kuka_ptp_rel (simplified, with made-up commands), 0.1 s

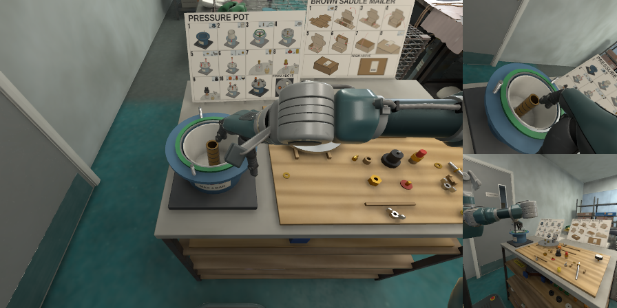R joints 101 50 -96 135 62 -60 57, 428 -15 165, 7 5 -100, 78 61 8, 96, tips 15 -12 123, 24 106 124, 6 106 126, -10 40 66, -21 39 60. Torso joints 656. Base. Head 0 52. Camera 128 -3 541, 62 0 -79, 0 -100 0

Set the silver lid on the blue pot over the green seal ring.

PTP_REL {A1 0.45, A2 0.00, A3 0.34, A4 -0.05, A5 0.79, A6 -0.21, A7 -0.23}
SET_thumb({thumb_x -0.4, thumb_y 4.7, thumb_z 0.0})
SET_index({index_x 0.0, index_y -2.5, index_z 0.4})
SET_middle({middle_x 0.0, middle_y -3.0, middle_z 0.1})
